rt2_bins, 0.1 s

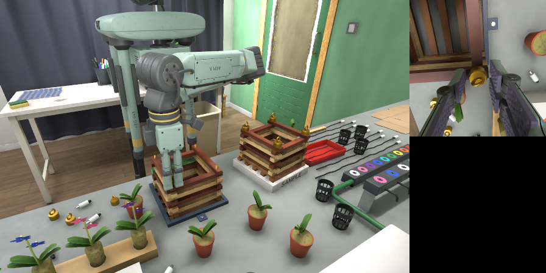R 668 -166 137, 0 0 -100, 100 -8 0, 32. Base. Camera 1097 -297 471, -79 41 -46, 47 88 -1

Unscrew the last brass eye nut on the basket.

0 128 128 128 128 128 84 187 128 128 128
